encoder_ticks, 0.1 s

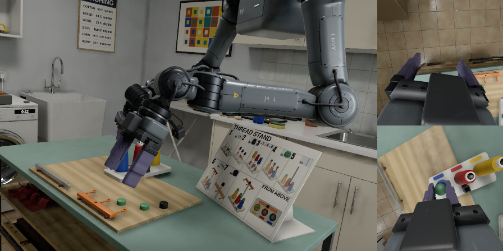R joints 9 29 -42 90 -1 -86 109, 436 -287 964, 19 -44 -88, -92 -39 0, 28. L joints -17 10 -1 114 11 -71 18, 428 333 1050, 44 18 -88, 39 -92 0, 94. Torso joints 705. Base. Camera 419 979 1280, -18 -97 -19, -98 16 10
2150,2378,1570,3072,2040,1066,3285,28,1859,2167,2037,3344,2175,1238,2251,94,705,0,0,2048

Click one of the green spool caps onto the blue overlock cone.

2154,2374,1561,3052,2044,1080,3287,0,1860,2167,2037,3343,2175,1238,2251,94,705,0,0,2048
